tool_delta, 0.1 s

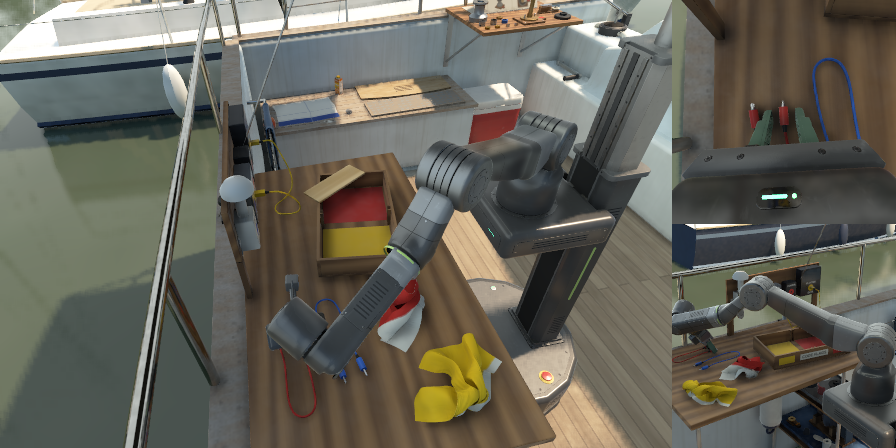R -122 748 500, -12 85 51, 97 0 23, 32. Base. Camera 765, -4 66 75, 100 5 0

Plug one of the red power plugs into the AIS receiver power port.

R500500500500500500468 B500500500
